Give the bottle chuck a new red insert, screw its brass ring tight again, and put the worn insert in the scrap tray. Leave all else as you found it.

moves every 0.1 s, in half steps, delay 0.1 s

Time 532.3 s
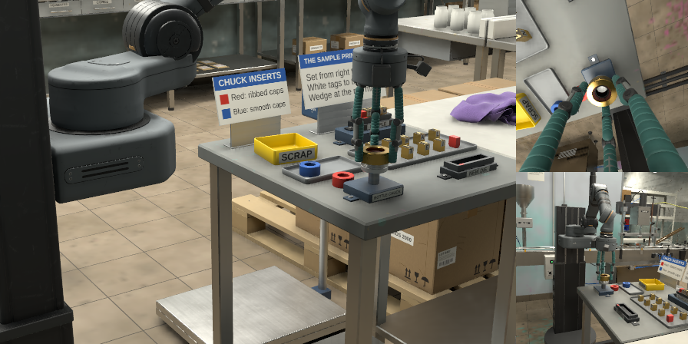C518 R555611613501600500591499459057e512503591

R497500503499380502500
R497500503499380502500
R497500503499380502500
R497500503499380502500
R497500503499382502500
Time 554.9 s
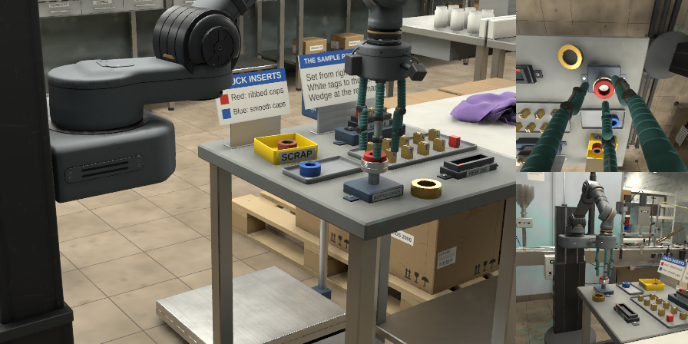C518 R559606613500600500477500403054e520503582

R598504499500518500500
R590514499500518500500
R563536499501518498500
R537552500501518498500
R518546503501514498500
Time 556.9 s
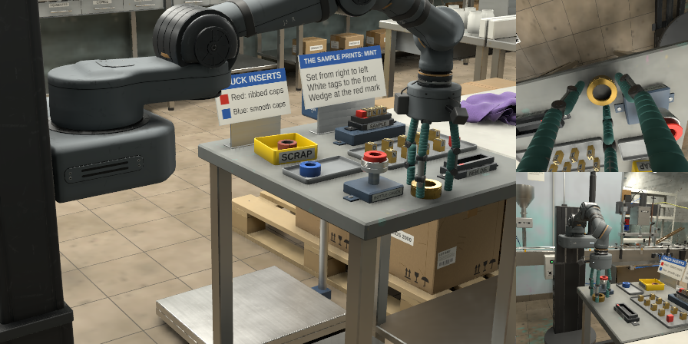C518 R581627613499600500454500411071e535530585

R500500500501500498460
R500500500500500500460
R500500500500500500460
R500502500500500500460
R500502500500500500490
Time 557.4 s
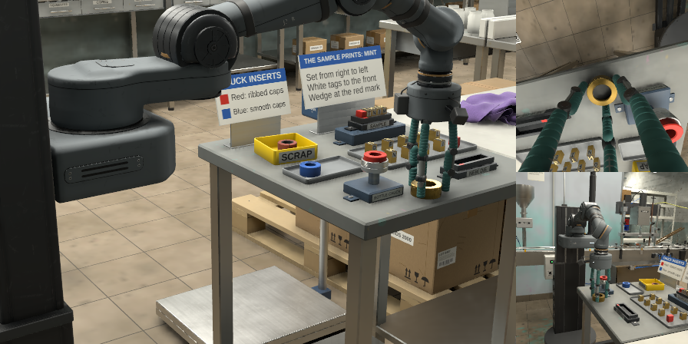C518 R581627613500600500454500411058e535530585

R500502500500500500490
R500502500500500500490
hold
hold
hold
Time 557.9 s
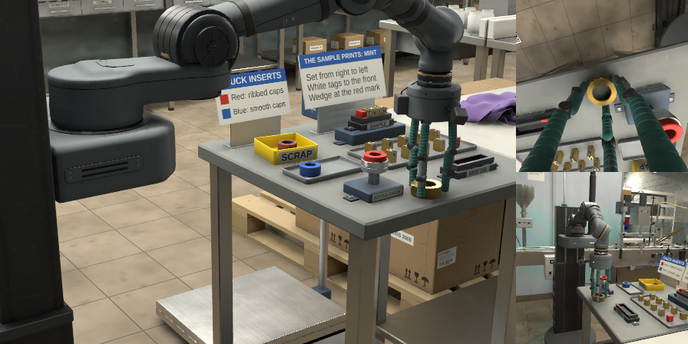C518 R581627613500600500454500411057e535530585

R500490500
R500476500500498500500
R500452500500490500500
R492434500500480500500
R473420501500472500500
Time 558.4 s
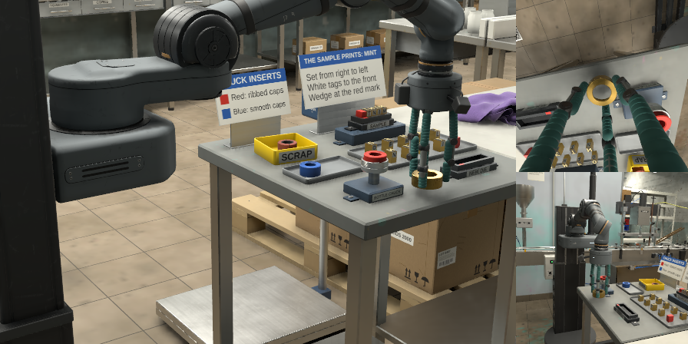C518 R581620613500600500459500409057e534527584

R451414503500466500500
R425428501499464502500
R406450500498466501500
R410476501498468501500
R427494502499470502500
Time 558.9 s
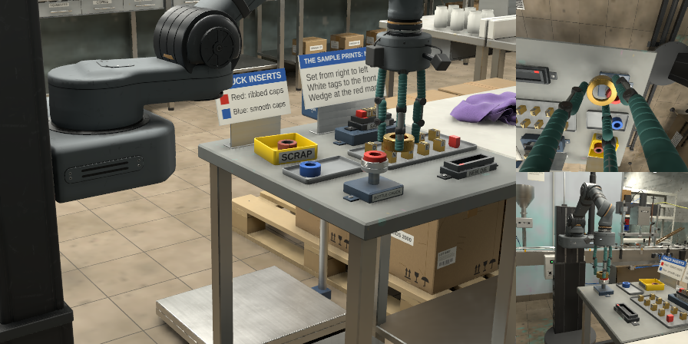C518 R564603613501600500489500401057e522505581

R456510502499476502500
R480516498499486502500
R494510500499494502500
hold
hold
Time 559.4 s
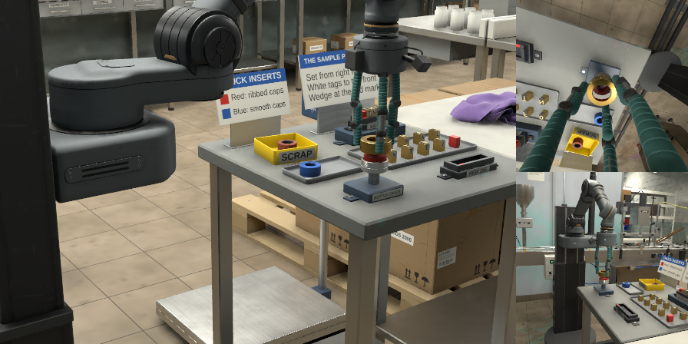C518 R555605613500600500504500400057e517500581

R498500499
hold
hold
R501508498
R501518498
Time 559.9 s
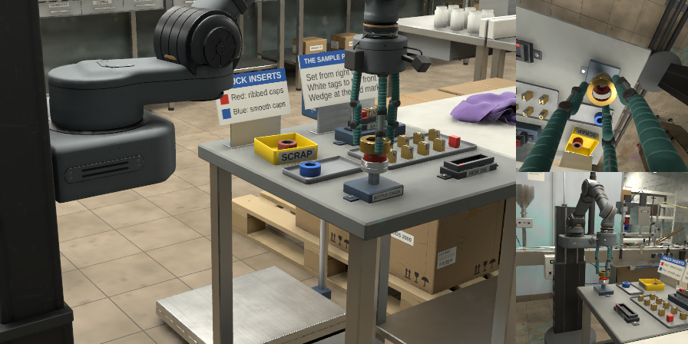C518 R555605613500600500504500400057e517500581

R500520500
R502516501
R500512500
R500508500
R500504500
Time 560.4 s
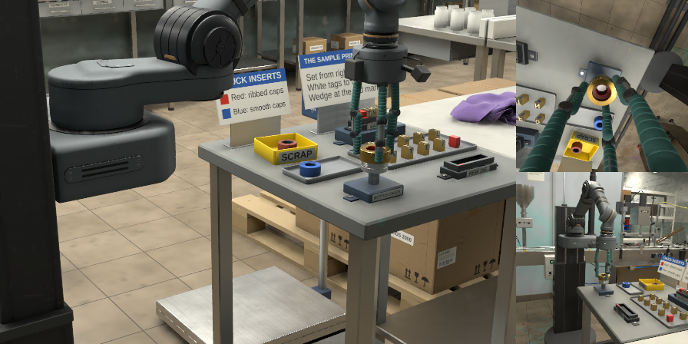C518 R555610613500600500504500400057e518502582

hold
hold
R499504502500546500500
R499504502500594500500
R499504502500614500500
R499504502500616500500
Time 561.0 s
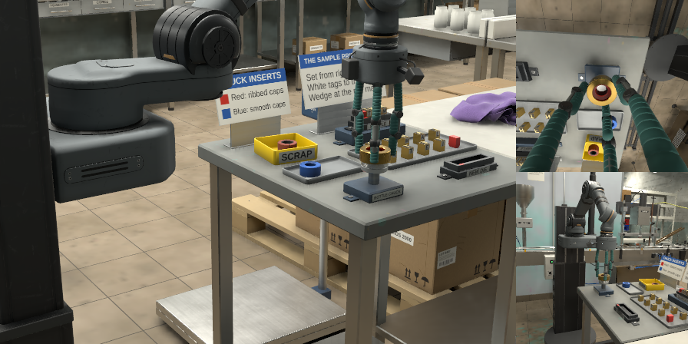C518 R555610613500600500461500408057e518502583

R499504502500616500500
R499504502500616500500
R499502502500616500500
R500502500500616500500
R500502500501614498500
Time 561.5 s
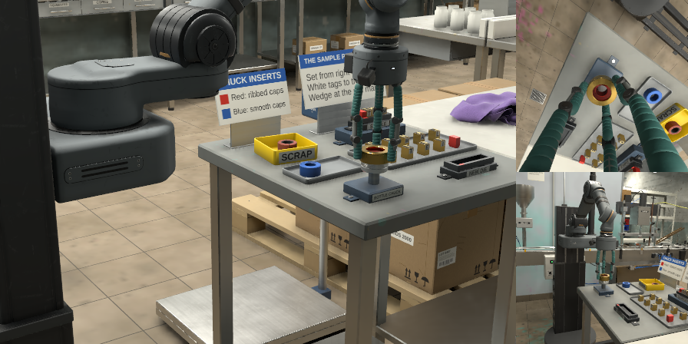C518 R555610613499600500401499490057e518501585

R500502500501614498500
R499502502498614499500
R499502502498614499500
R500502500498614499500
R500502500498614499500
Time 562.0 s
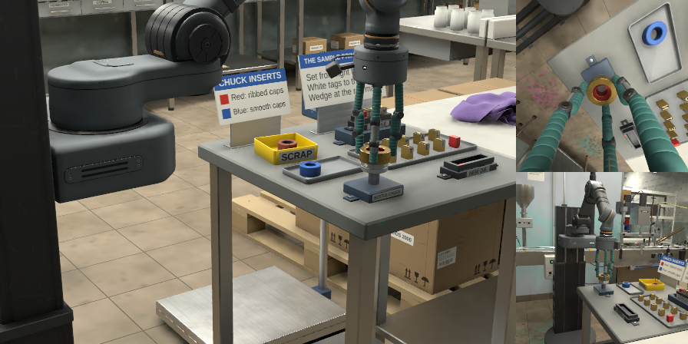C518 R555610613500600501443499582057e516501587

R500502500498614499500
R499502502498614499500
R499502502498614499500e487506515
R499502502498614499500
R499502502498614499500
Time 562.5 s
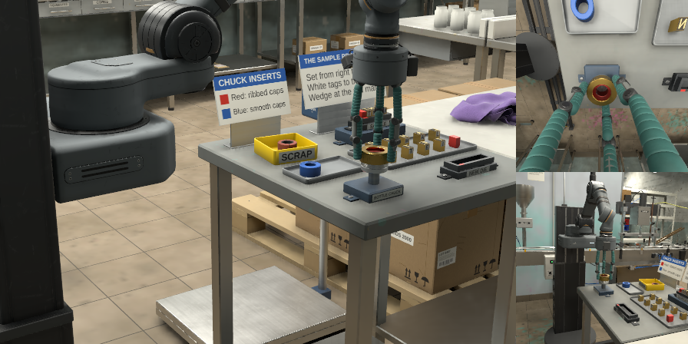C518 R555610613500600501544499590057e514502589

R499502502498614499500
R499502502498614499500
R499502502498614499500
R499502502498614499500
R499502502499616502500
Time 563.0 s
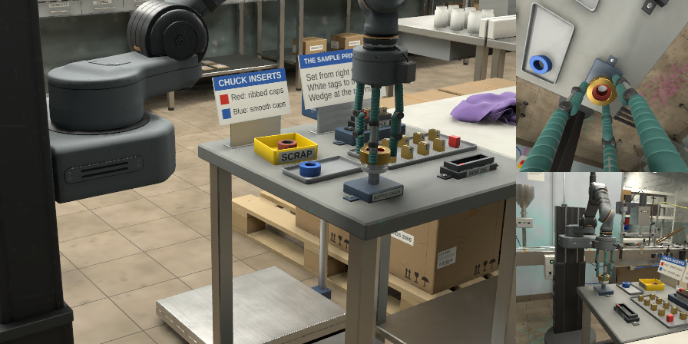C518 R555610613501600501599499516057e512503590

R499502502499616502500
R499504502499606502510
R499502502499566502509
R499502502499524502500
R502500501500504500500
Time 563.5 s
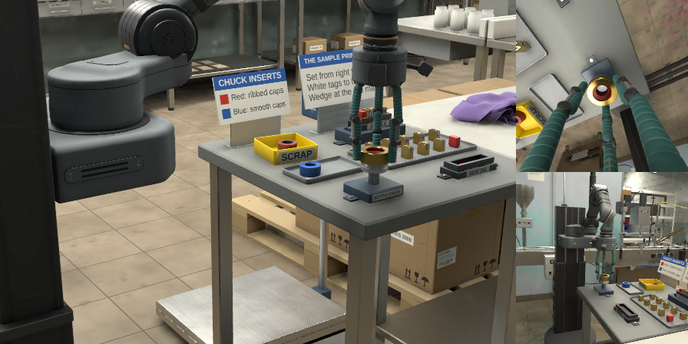C518 R555610613500600500572500431063e511505592

R501500498500492500500
R501500498500450500500
R500500500500406500500
R500500500500384500500
R500500500500380500500
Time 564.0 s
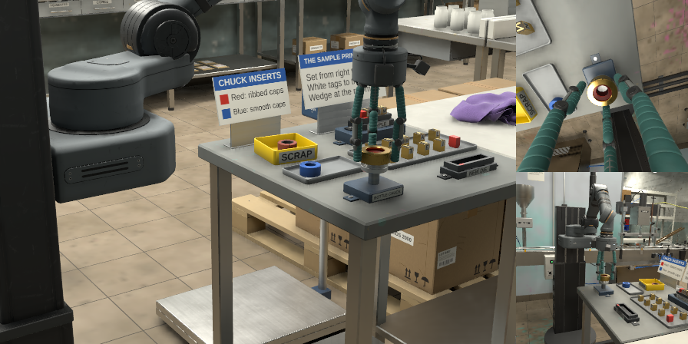C518 R555610613500600500595500468066e512503591

R500500500500380500500
R500500500500380500500
R500500500499380502500
R500500500499380502500
R500500500501380502500
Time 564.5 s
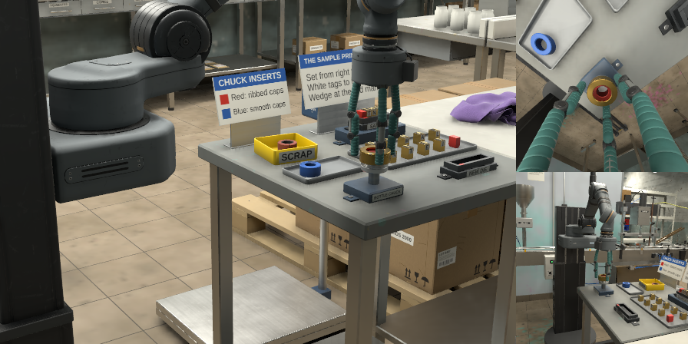C518 R555610613501600500577500563066e513502590

R500500500501382502500
R500500500502382501500
R500500500500380500500
R500500500500380500500
R500500500499390502460
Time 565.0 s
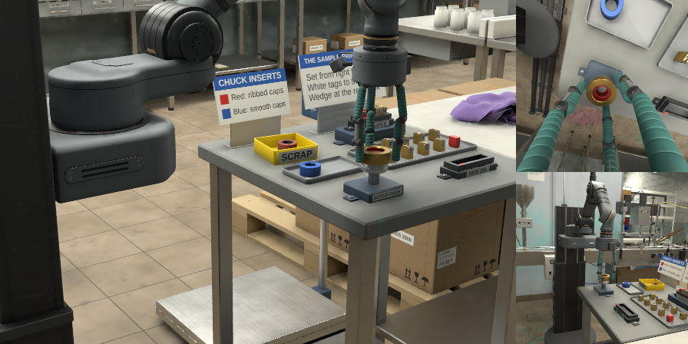C518 R555610613500600500466500594066e516501588

R500500500499430502460
R500500500500474500460
R500500500502496501460
R499500502502502501490
R499500502500502500490
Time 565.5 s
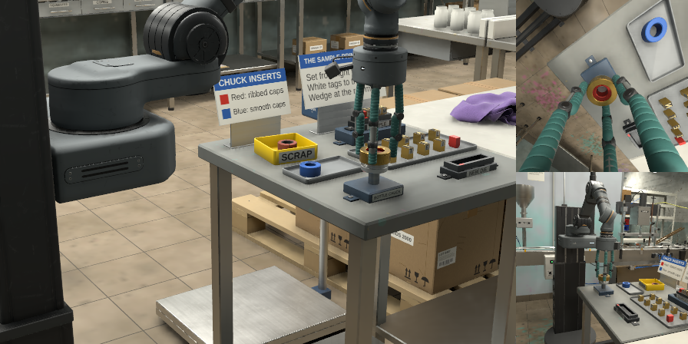C518 R555610613500600500430500571058e516501587

R499500502500502500490
hold
R499500502500508500500
R499500502500548500500
R499500502500594500500
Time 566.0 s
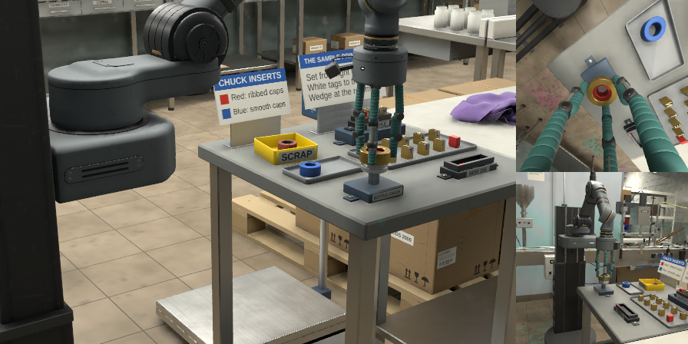C518 R555610613500600500432500574057e516501587

R499500502500616500500
R499500502500620500500
R499500502500620500500
R499500502500620500500
R499500502498620499500
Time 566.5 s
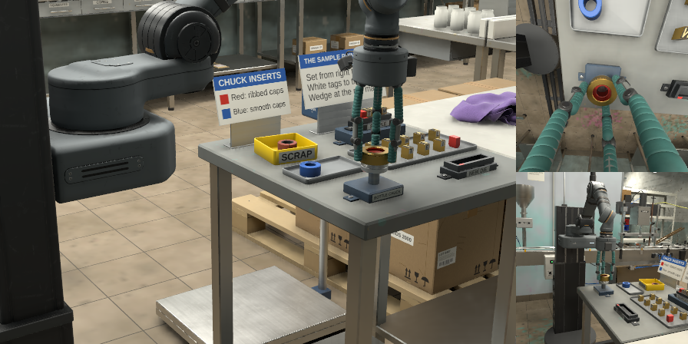C518 R555611613500600500525500597057e515502588

R499500502498620499500
R499500502498620499500
R499500502498620499500
R499500502498620499500
R499500502498620499500
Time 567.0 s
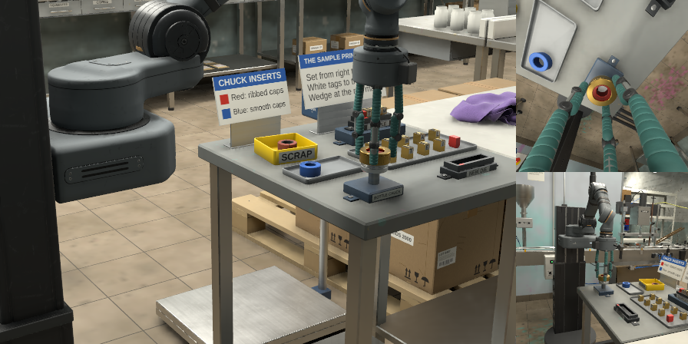C518 R555611613500600501600500509057e512503590

R499500502498620499500
R499500502498610499500
R499500502498570499500
hold
hold
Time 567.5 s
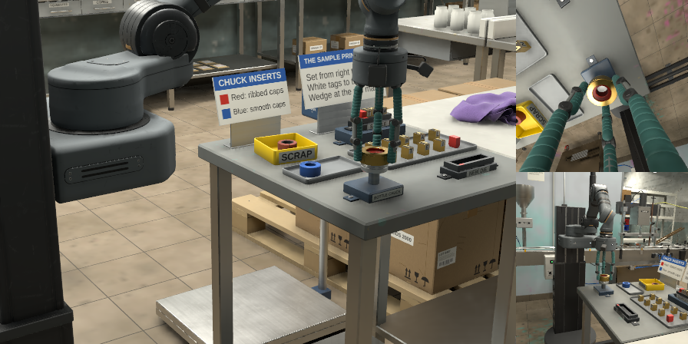C518 R555611613500600501572500431057e511504591

hold
R499498502498500499510
R499498502498492499509
R499498502498450501500
R501500498499406502500
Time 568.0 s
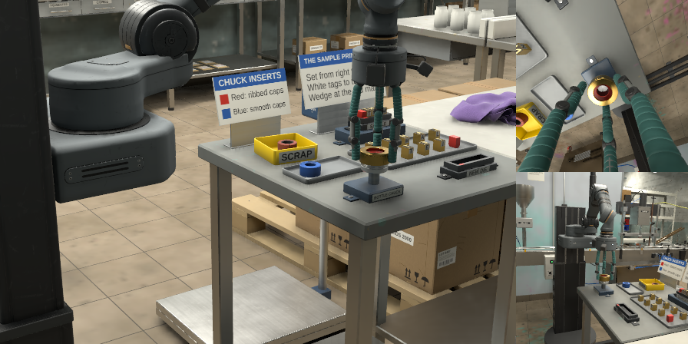C518 R555610614500600500575500434066e511504592

R501500496500384500500
R501500498500380500500
R500500500500380500500
R500500500500380500500
R500500500501380502500
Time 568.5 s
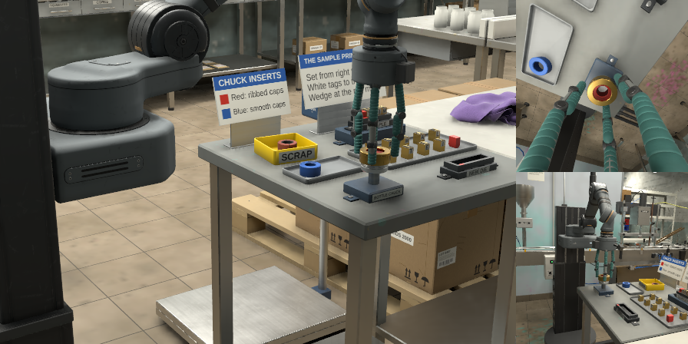C518 R555610613501600500594499535066e513503590

R500500500501380502500
R500500500500382500500
R500500500500382500500
R500500500499380502500
R501500498499380502500
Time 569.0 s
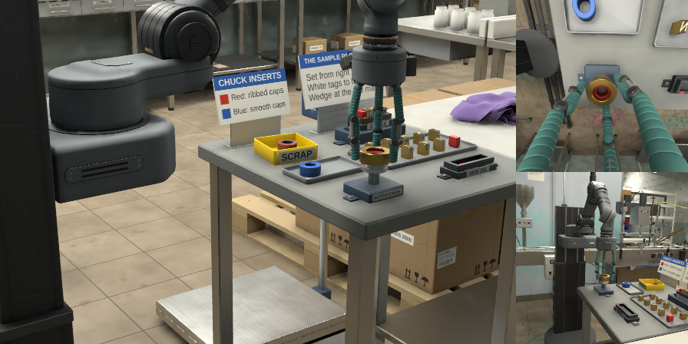C518 R555610613500600500499500600066e515501588

R500500500502380501500
R500500500502380501500
R500500500499380502500
R500500500499380502500
R500500500500382500500
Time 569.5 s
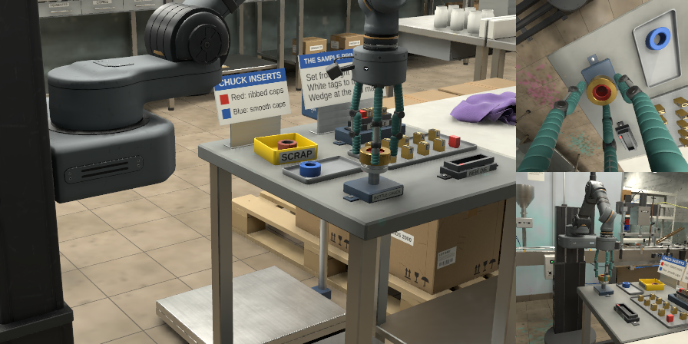C518 R555610613500600500409500542066e517501586

R501500498500382500500
R500500500499380502500
R500500500499380502500
R500500500500380500500
R500500500502380501500
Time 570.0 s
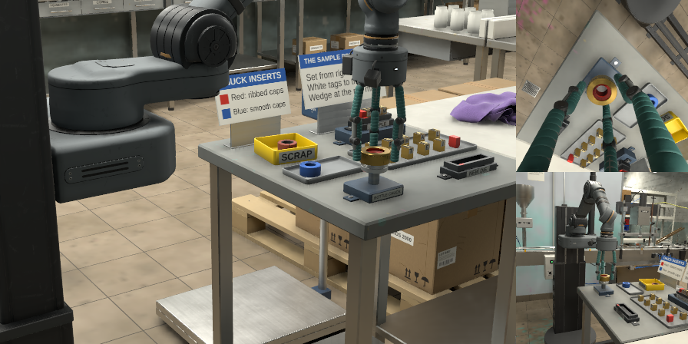C518 R555610613500600500422500438066e518501584

R500500500499380502500
R500500500499388502460
R500500500500430500460
R500500500500476500460
R500500500500498500460
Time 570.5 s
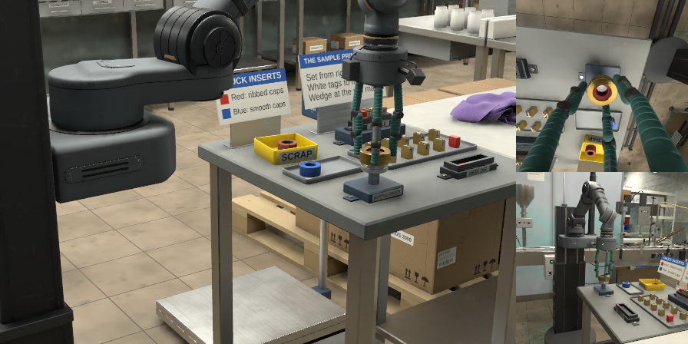C518 R555610613500600500487500401058e518502583

R500500500500500500490
R500500500500500500490
R500500500500500500490
hold
R500500500500510500500
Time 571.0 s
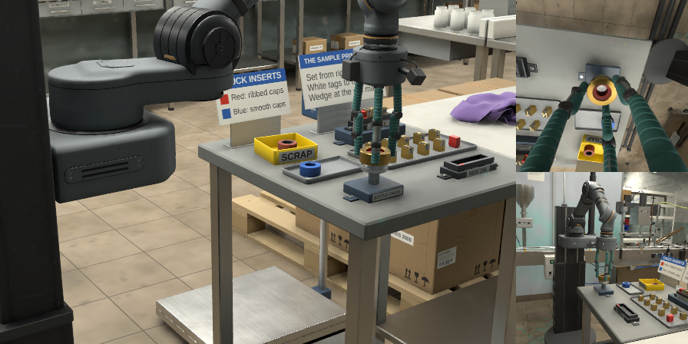C518 R555610613500600500487500401057e519502583

R500500500500550500500
R500500500500594500500
R500500500500616500500
R500500500500620500500
R500500500501620498500
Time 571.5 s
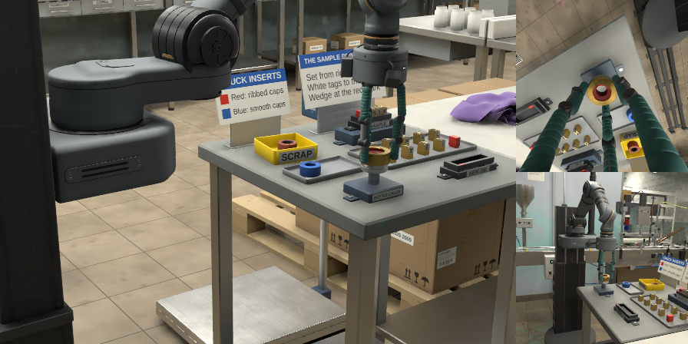C518 R555610613499600500419499441057e518502584

R500500500501620498500
R499500502501620498500
R499500502500620500500
R499500502498618499500
R499500502498618499500
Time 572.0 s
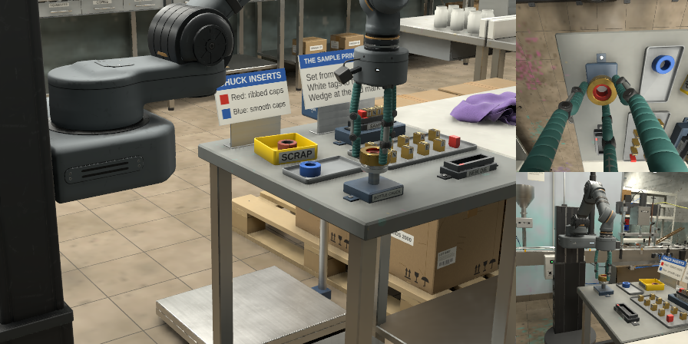C518 R555610613499600500407499537057e518501585

R499500502498620499500
R499500502498620499500e487500515
R499500502498620499500
R499500502498620499500
R499500502498620499500
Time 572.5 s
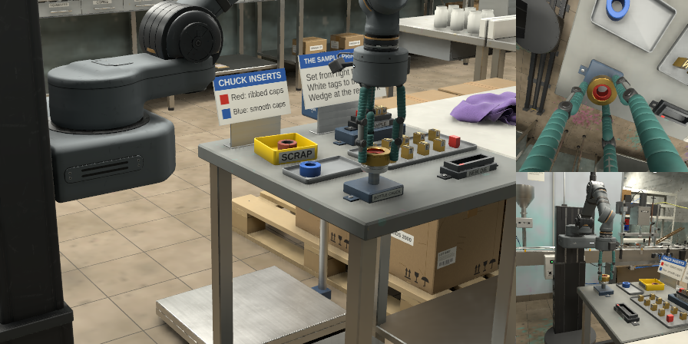C518 R555611613500600501492499600057e515501588

R499500502498620499500
R499500502498620499500
R499500502498620499500
R499500502498620499500
R499500502498618499500
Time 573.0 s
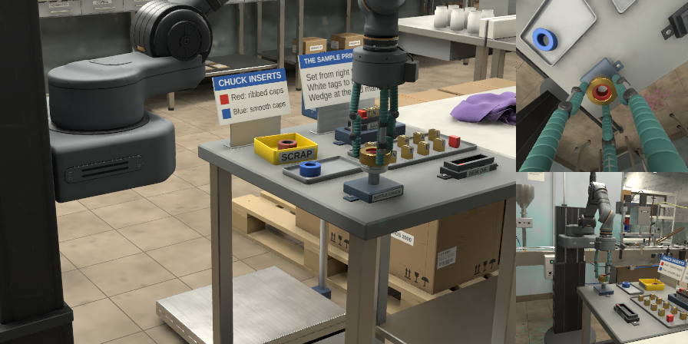C518 R555611613500600501591499541057e513502590

R499500502498618499500
R499500502500620500500
R499500502500622500500
R499500502499612502500
R499500502499570502500
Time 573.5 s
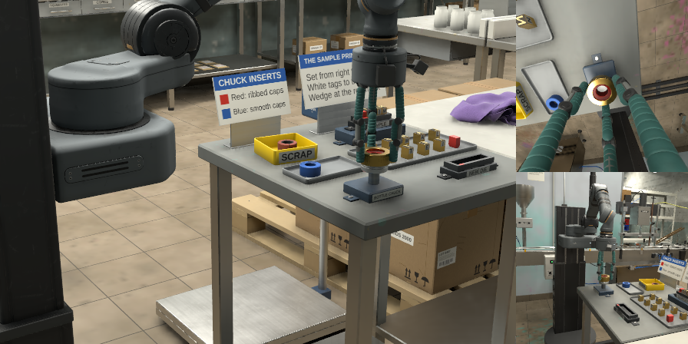C518 R555611613501600500584500446057e511504591

R499500502499526502500
hold
hold
R499500502499500502510
R499500502499500502509
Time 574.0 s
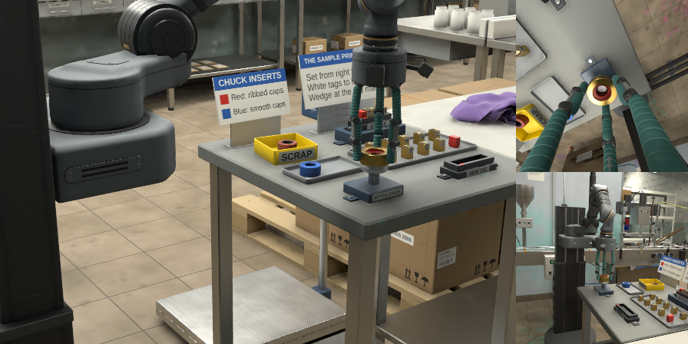C518 R555611613500600500570500429059e510505592

R500500500
R501500498500498500500
R501500498500490500500
R500500500500450500500
R500500500500408500500
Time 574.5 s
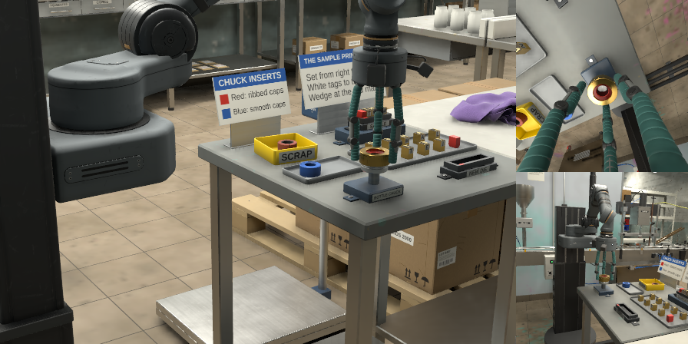C518 R555611613500600500575500434066e511505592

R500500500500386500500
R501500498500382500500
R500500500500382500500
R500500500499382502500
R500500500499382502500
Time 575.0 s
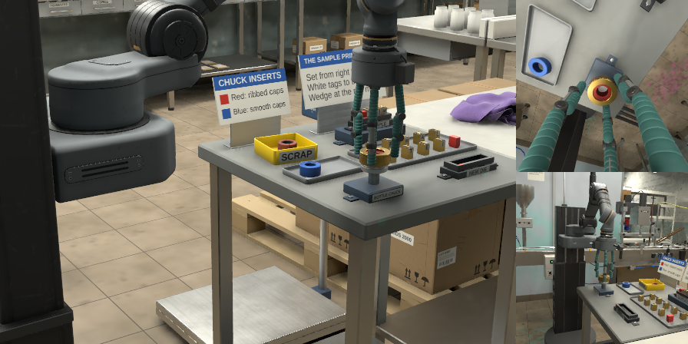C518 R555611613500600500590500544066e513503590

R500500500501384502500
R500500500502384501500
R500500500502382501500
R500500500500382500500
R500500500499382502500
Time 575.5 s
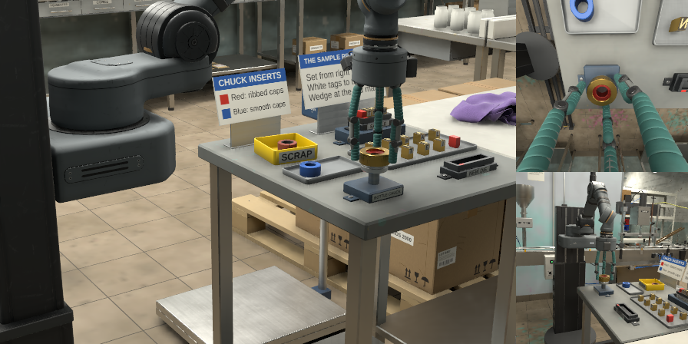C518 R555611613500600500513500599066e515501589

R500500500499382502500
R500500500500382500500
R500500500500382500500
R500498500499384502500
R500500500499384502500
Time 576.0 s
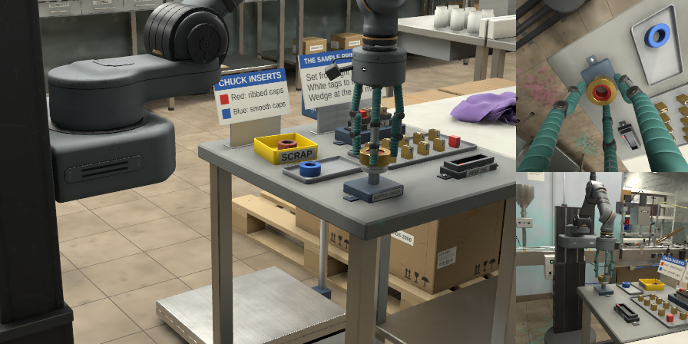C518 R555611613500600500412500547066e517501587

R500500500501382502500
R500500500501382502500
R501500498500382500500
R501502498500382500500
R500500500500382500500
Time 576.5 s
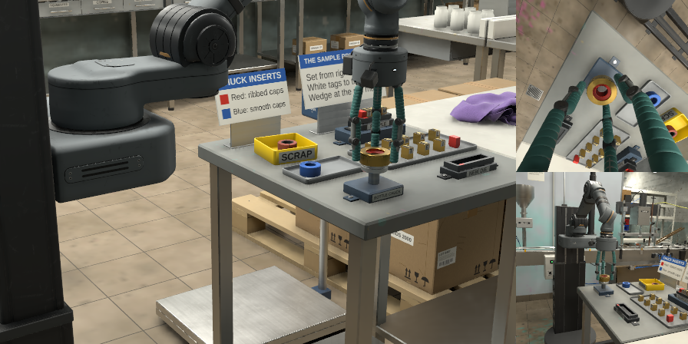C518 R555611613500600500418500443066e518501584

R500500500499382502500
R500500500499390502460
R500500500500432500460
R500500500500476500460
R500500500500496500460
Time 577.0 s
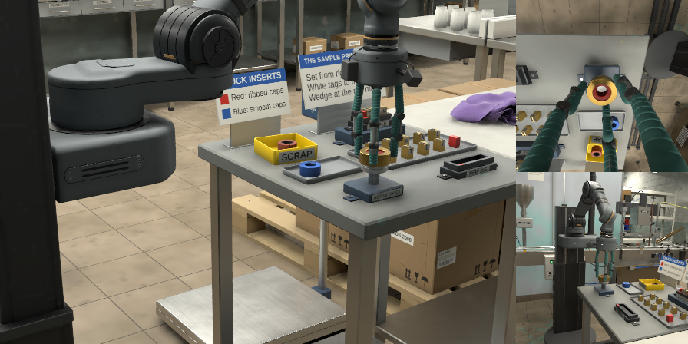C518 R555611613500600499479499402059e519502583

R499500502500502500490
R499500502500502500490
R499500502500500500490
hold
R500500500500508500500
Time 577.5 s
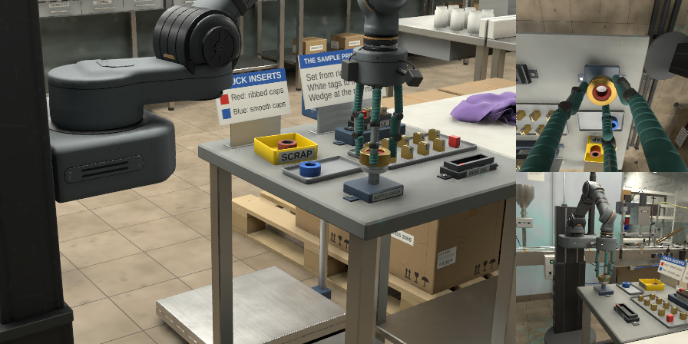C518 R555611613500600499479499402057e519502583

R499500502500546500500
R499500502500590500500
R499500502500610500500
R499500502501612498500
R499500502501612498500
